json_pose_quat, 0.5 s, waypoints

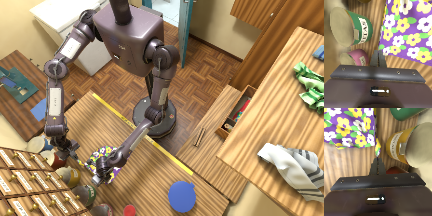R 699 -56 917, 30 17 -94, 95 0 31, 2. L 703 180 926, 47 -8 -88, -88 0 -47, 2. Base. Camera 481 486 1879, -33 -25 -91, -54 84 -4
{"right": {"position": [0.699, -0.056, 0.917], "rotation": [0.050, 0.687, 0.705, 0.171], "gripper": 0.002}, "left": {"position": [0.703, 0.180, 0.926], "rotation": [0.145, -0.680, 0.692, -0.197], "gripper": 0.002}, "base": [0.000, 0.000, 0.000]}

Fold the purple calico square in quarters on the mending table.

{"right": {"position": [0.698, -0.060, 0.918], "rotation": [0.043, 0.688, 0.704, 0.172], "gripper": 0.028}, "left": {"position": [0.703, 0.180, 0.925], "rotation": [0.144, -0.680, 0.692, -0.196], "gripper": 0.000}}
